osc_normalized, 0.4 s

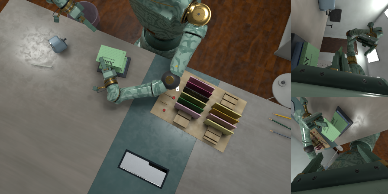R 415 -189 985, -12 62 -77, -28 -77 -57, 110. L 501 -78 873, -52 -86 5, -7 10 99, 4. Base. Camera 765 429 1991, -20 -17 -96, -59 81 -2

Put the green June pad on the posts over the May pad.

[0.000, 0.000, 0.000, 0.000, 0.000, 0.000, -1.00, 0.000, -0.002, -0.083, 0.000, 0.000, 0.000, 1.00, 0.000, 0.000, 0.000]
